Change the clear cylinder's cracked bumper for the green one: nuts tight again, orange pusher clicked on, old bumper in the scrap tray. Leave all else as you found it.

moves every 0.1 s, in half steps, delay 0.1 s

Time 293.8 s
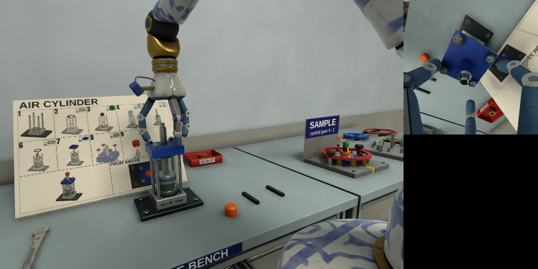C511 R479527387500600500458500591099t500439646i548528647m452528647e529439327

R489500516
R494500523t500505501
R506500523t500505501
R514500522
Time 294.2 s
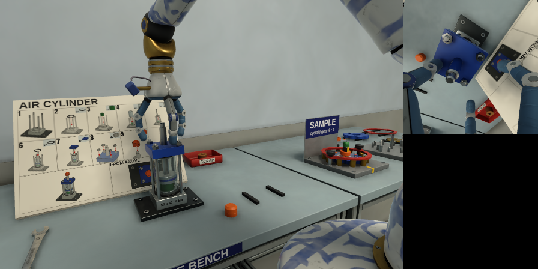C511 R476527390500600500459500591097t500442647i548528647m452528647e526441330

R524502514t500504500
R528502502
R521498490t500499500
R516498484t500496500
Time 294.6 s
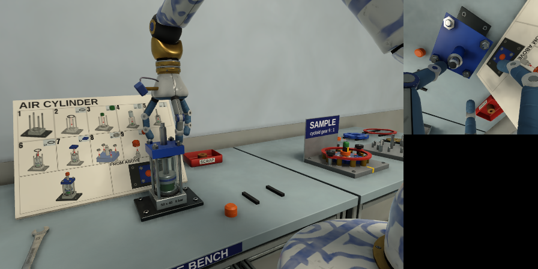C511 R481527393500600500459500591092t500449647i548528647m452528647e528440331

R511500481t500493500
R500500478t500492500
R492500477t500490500
R485500482
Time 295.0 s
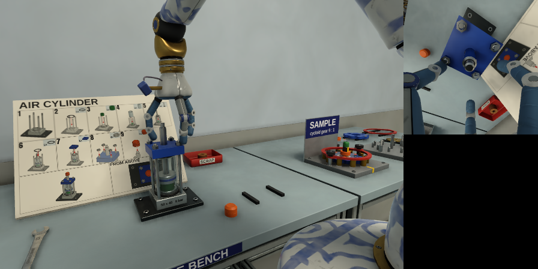C511 R483527389500600500458500591096t500444647i548528647m452528647e530438328

R481502489t500495499
R481500496t500499499
R483500503t500502500
R486500510t500504501
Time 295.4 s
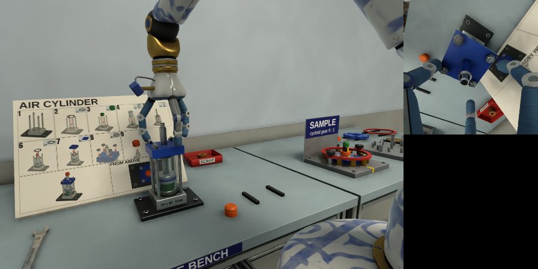C511 R479527387500600500458500591098t500440646i548528647m452528647e528439328

R487500518t500504501
R492500521t500505501
R504500522t500505500
R514500522t500506500
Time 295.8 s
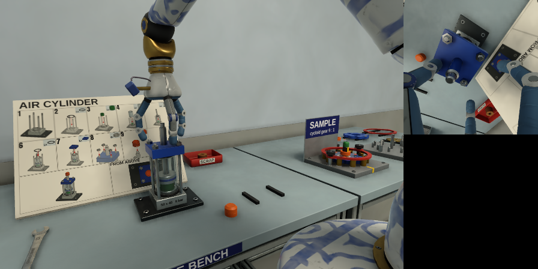C511 R476527390500600500459500591098t500441647i548528647m452528647e526441330

R526500516t500506500
R533502506
R523500492t500500499
R513500485t500498500
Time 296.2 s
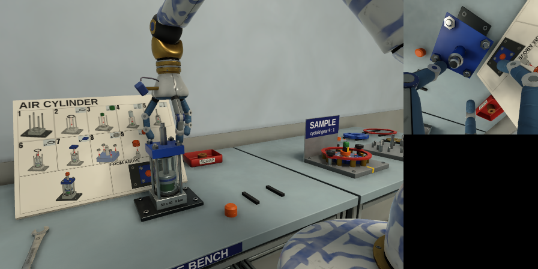C511 R481527393500600500459500591092t500449647i548528647m452528647e528440331

R508500481t500494500
R503500478t500492501
R493500475t500492500
R488500475t500492500
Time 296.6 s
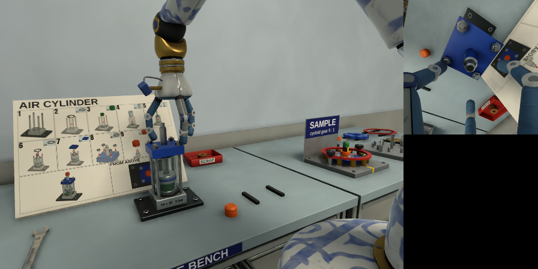C511 R483527389500600500458500591094t500447647i548528647m452528647e530438328

R490500483
Rt500501500
Rt500502500
Rt500503500
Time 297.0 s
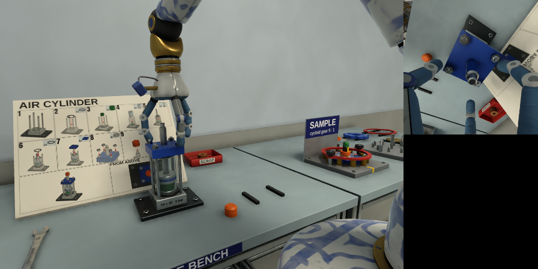C511 R481527386500600500458500591097t500442646i548528647m452528647e530437327

R497500500
R492500504
R485500507
R483500510
R484500513
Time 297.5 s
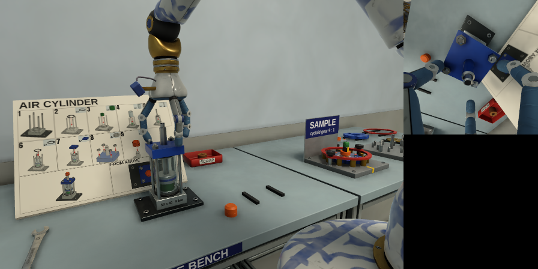C511 R480527387500600500458500591096t500443646i548528647m452528647e529438328

R486500520
R491500523t500504501
R504500522t500505501
R515502520
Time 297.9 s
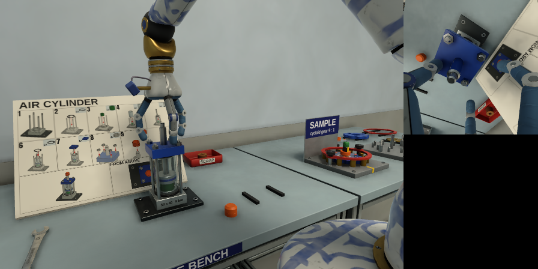C511 R477527390500600499459501591098t500441646i548528647m452528647e526441330

R524502514t500504500
R528502505
R521498490t500499500
R516498484t500498500
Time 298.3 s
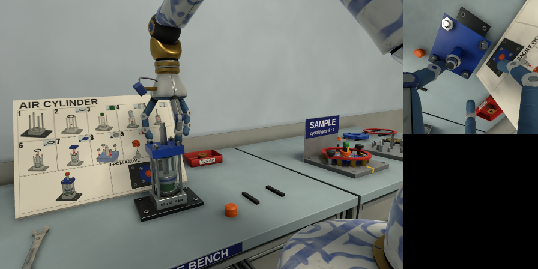C511 R480527393500600500459500591093t500447647i548528647m452528647e528441331

R510500482t500495500
R502500480t500492500
R493500478t500492499
R485500480t500491499
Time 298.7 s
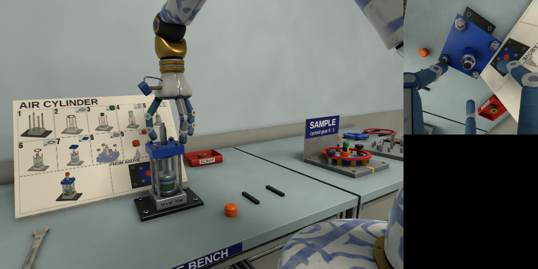C511 R483527390500600500458500591092t500449647i548528647m452528647e530438329

R479502488
R480502498t500497500
R482500505t500501501
R486500510t500503501
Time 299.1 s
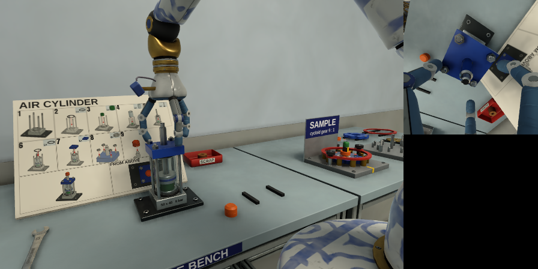C511 R479527387500600500458500591098t500440646i548528647m452528647e529439328

R489500516t500505501
R493500520t500505500
R504500522t500506500
R514500522t500507500
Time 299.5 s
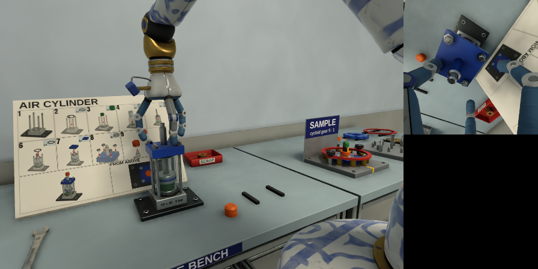C511 R477527390500600500458500591098t500440647i548528647m452528647e527441330

R525502517
R533502509t500507500
R538502502
R521498488
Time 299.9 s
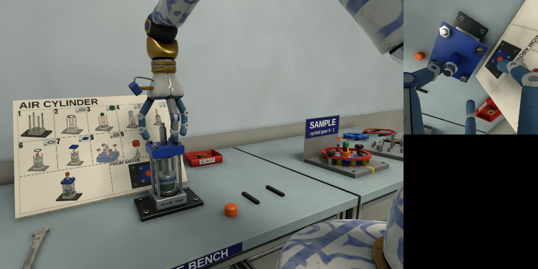C511 R480527392500600500460500592093t500448646i548528647m452528647e528441331

R507498480t500498500
R501500481t500496500
R494500481t500493501
R485500482t500491501
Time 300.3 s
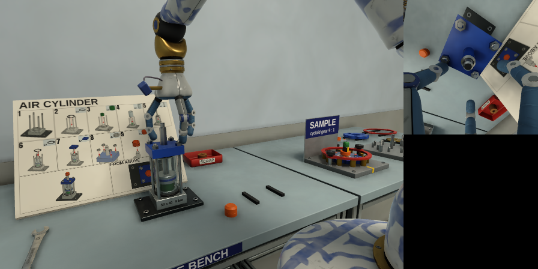C511 R483527390500600500458500591091t500451646i548528647m452528647e531438329

R477502484t500489501
R476504493t500493500
R482502505
R485500511e483510503
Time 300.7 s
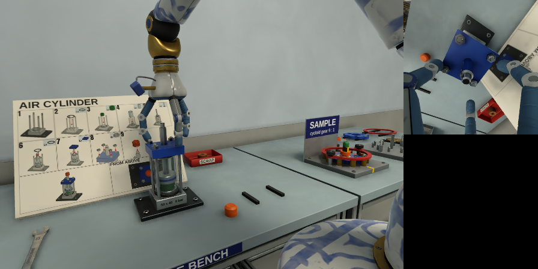C511 R479527387500600500458500591098t500441647i548528647m452528647e529439328

R487500515t500501500
R492500519t500504500
R504500522t500504500
R514500522t500506500
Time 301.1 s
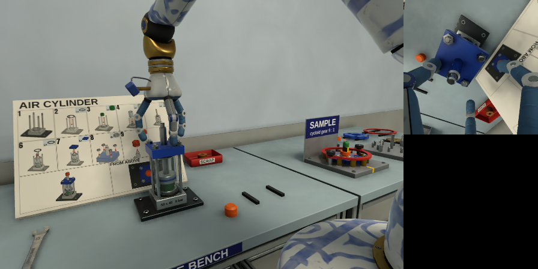C511 R477527390500600500458500591100t500438647i548528647m452528647e526441330

R523502516t500507500
R532502510t500510500
R537502504t500511500
R537502499t500510500
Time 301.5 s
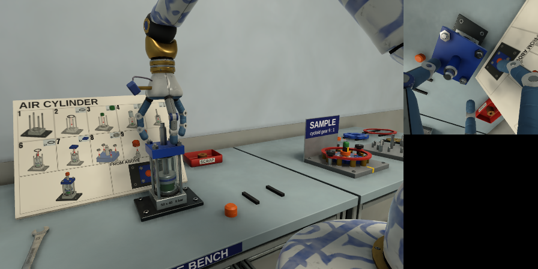C511 R477527391499600499461501592099t500439646i548528647m452528647e527441330

R532502496t500510501
R528502495
R516506491
R493504483
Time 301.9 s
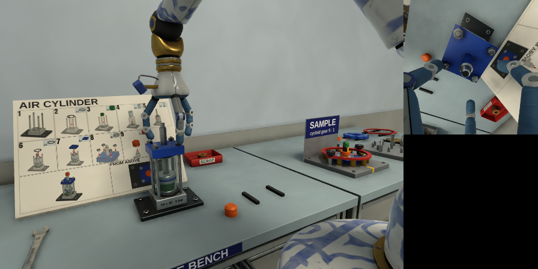C511 R482527389500600499462501592096t500444646i548528647m452528647e530438328

R489500485
R495502494t500502500
Rt500501500
hold
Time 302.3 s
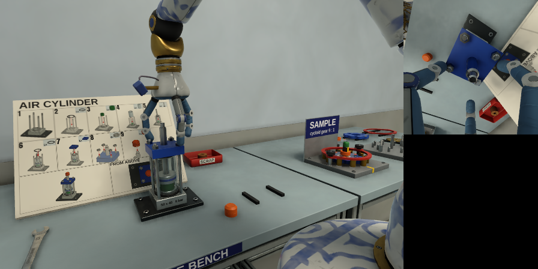C511 R482527386500600500458500591093t500448647i548528647m452528647e530438327

Rt500499500
R499492502
R499484504t500499500
R494482515t500499500
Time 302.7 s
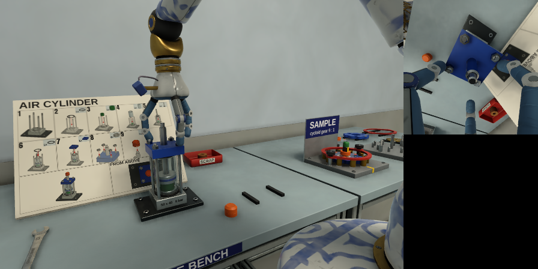C511 R481527386500600500458500591094t500446647i548528647m452528647e530437327

R488486528t500498500
R479492544t500498500
R475498553
R479506544
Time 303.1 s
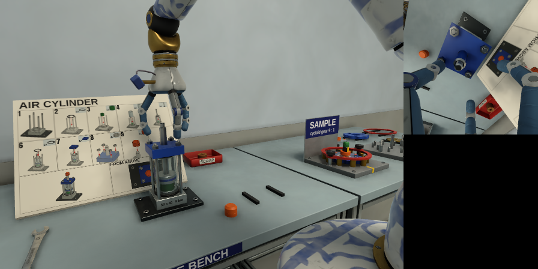C511 R478524393500600500458500591095t500445647i548528647m452528647e526442332

R488512528
R494514515
R495516511
R489512505
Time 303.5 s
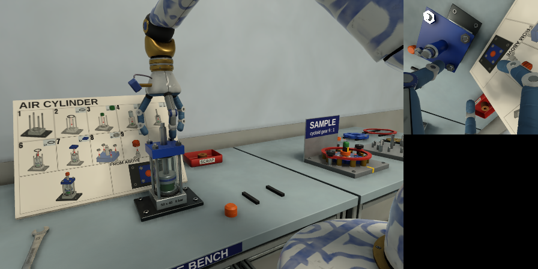C511 R476526399500600500458500591095t500444647i548528647m452528647e524445335

R484504501
R482502505
R485500511t500502500
R487500518t500503500
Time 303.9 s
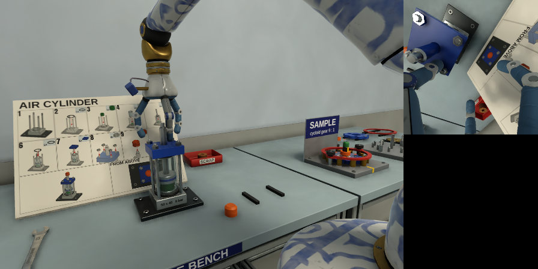C511 R473527399500600500458500591097t500442647i548528647m452528647e522447337

R494500523t500504500
R504502522
R515502520t500503500
R524500514
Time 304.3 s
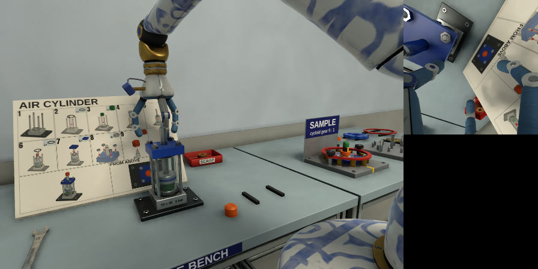C511 R471527403500600499459500591095t500444646i548528647m452528647e520451340

R529500503
R521498490t500499500
R516500484t500497500
R508500481t500494500
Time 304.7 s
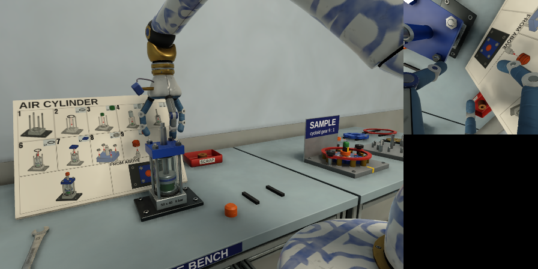C511 R476527404500600500459500591092t500449646i548528647m452528647e523448339

R500500478t500492501
R490500479t500491500
R484502481
R481502489t500495500
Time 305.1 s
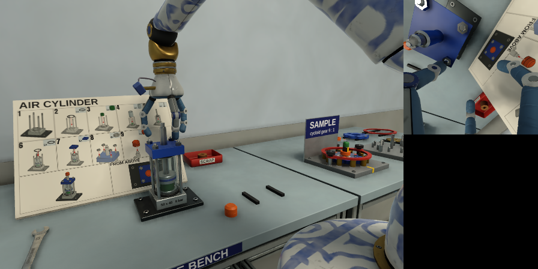C511 R477527401500600500458500591095t500445647i548528647m452528647e524446337

R481502496
R483500503t500501500
R484500509t500503500
R489500516t500504500
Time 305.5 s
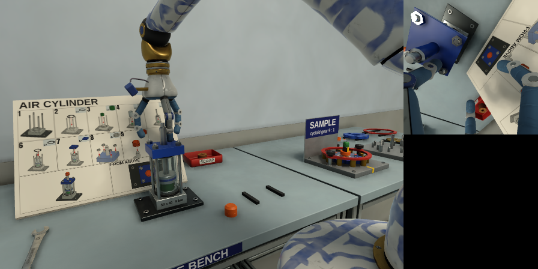C511 R473527400500600500458500591098t500440647i548528647m452528647e522447337

R494500523t500505500
R504500522
R515500520t500504500
R525500513t500503500
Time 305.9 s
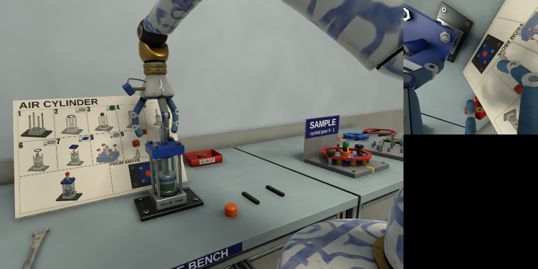C511 R471527403500600500459500591096t500443646i548528647m452528647e520450340

R528500502
R520500492t500499500
R515500486t500497501
R508500481t500494501
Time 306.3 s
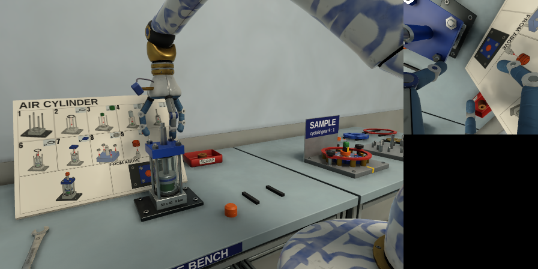C511 R476527404500600500458500591092t500449646i548528647m452528647e523448340

R502500477t500492501
R492500477t500491500
R485502480t500489500
R479504485t500490499
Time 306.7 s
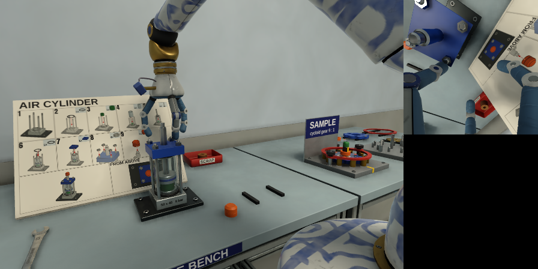C511 R476527401500600500458500591095t500445647i548528647m452528647e524446337

R481502496
R482498505t500502500
R486498510t500504500
R489500516
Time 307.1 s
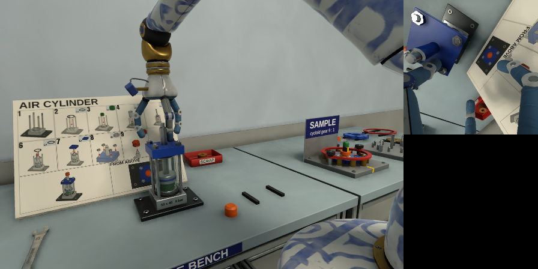C511 R473527400500600500458500591099t500439646i548528647m452528647e522447337

R492500521t500504500
R502502521
R513500519t500504501
R524500514
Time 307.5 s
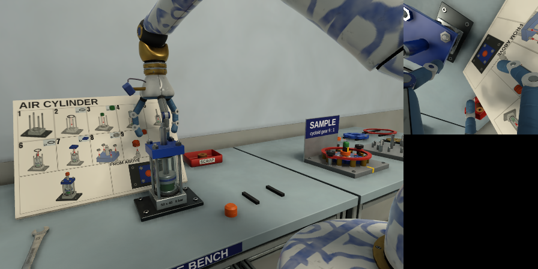C511 R471527403500600499459500591097t500442646i548528647m452528647e520450340

R533500509
R538502502t500504500
R537502496
R514502483t500495500
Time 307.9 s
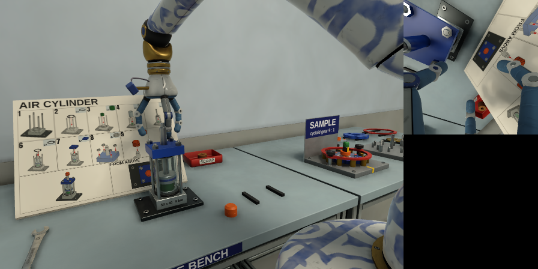C511 R475527404500600500461500592091t500450647i548528647m452528647e522449340

R499500477t500496500
R494500477t500495500
R489500473t500492500
R487502476t500490500
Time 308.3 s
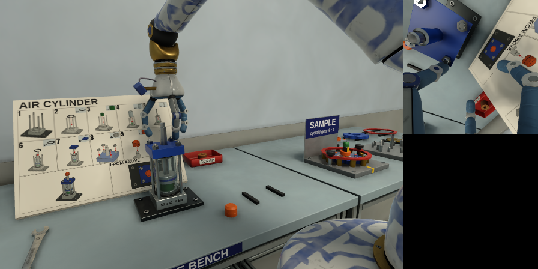C511 R477527402500600500458500591091t500451646i548528647m452528647e524446337

Rt500494500
Rt500499500
Rt500502500
R500498500
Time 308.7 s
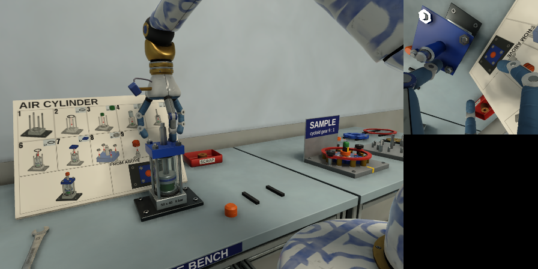C511 R475527398500600500458500591098t500441647i548528647m452528647e524445336

R501488498
R502480497
R502476494
R501478496
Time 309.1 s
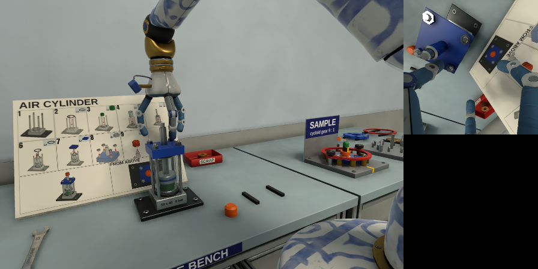C511 R476525398500600500458500591096t500443646i548528647m452528647e524445335

R501486498
hold
hold
hold
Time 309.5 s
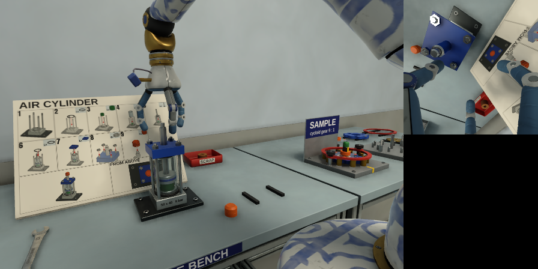C511 R476522398500600500458500591096t500443646i548528647m452528647e525444334

R500486500t500505500i496497500m505498500
R500472500t500511500i491495500m510495500
R501454498500492500500t500511500i490494499m510494499
R501440498500484500500t500510498i490494496m510494495
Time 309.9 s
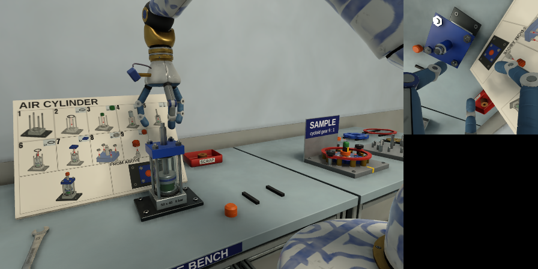C511 R476519398500600500458500591083t500451647i543525647m458525647e526443334

R500424500500476500500t500510493i490494491m510494490
R501416498500472500500t500511488i489494487m511494487
R506426492500472500500t500511489i490494490m510494491
R511444481498474499500t500510493i491495494m509495495
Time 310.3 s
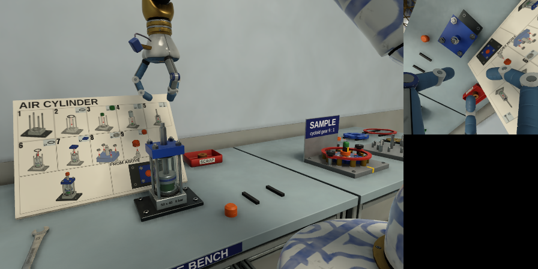C511 R476503397499600501443499582052t500465637i529517636m471517635e528442334

R519474467498474499500i491495498m509495498
R523506460500474500500i495497499m505497499
R517538468500474500500t500503499i495497500m505497500e518480471
R508564486498472499500t500505499i496498500m504498500
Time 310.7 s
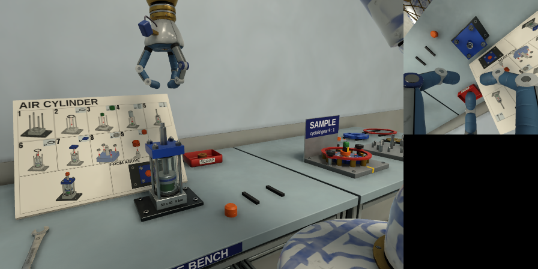C511 R480500390499600500428499569033t500473633i521512632m480512632e533437329

R501586498498470499500t500507500i496498500
R500594500500468500500t500505500
R501586498502472501500t500504500
R500574500502476501500t500500499i498499499m502498499
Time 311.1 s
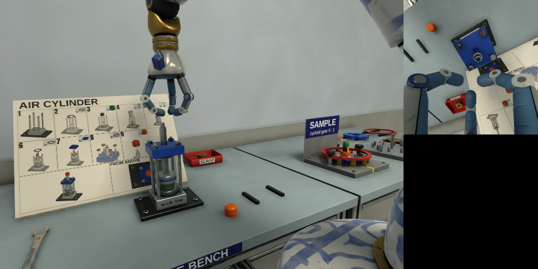C511 R480517389500600499414500552023t500479633i517510632m483510632e532437329

R502554501500482500500t500502498i495497497m505497497
R501534498500488500500t500500499i499499500m501499500
R500524497t500501501i501501501m498501501
R500520500m497502502
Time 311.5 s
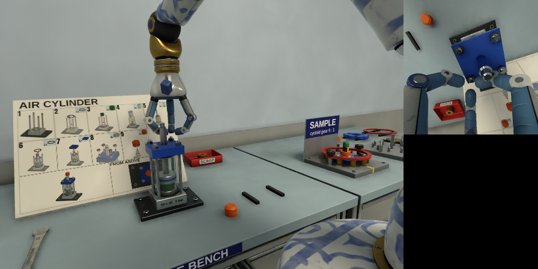C511 R480528389500600500409500541018t500481631i514508631m486508631e531439331

R499520502i502501501
R500518500
hold
hold
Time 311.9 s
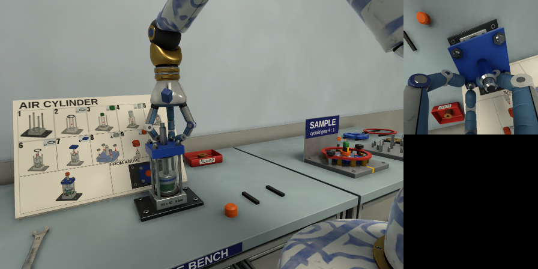C511 R480531389500600500409500541021t500481632i516509632m484510633e530440332

R500504500
Rt500499501
Rt500502501i499499501m502499500
Rt500504501i497498501m504497500
hold
Rt500498501i496498501m500500499
Ri496498501m500500499
Ri496498501
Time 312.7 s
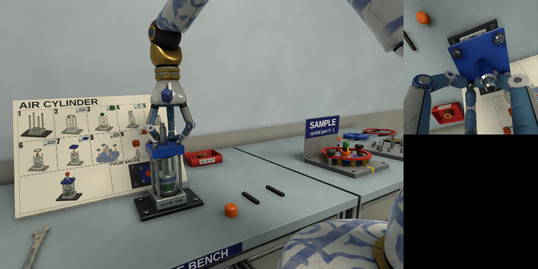C511 R480531389500600500409500541015t500485632i513507632m485509634e530440332

Rt500499500i501500500m501499499
Rt500506498i494496496m509495495
Rt500511494i488493490m515491489
Rt500513492i483490486m519489485
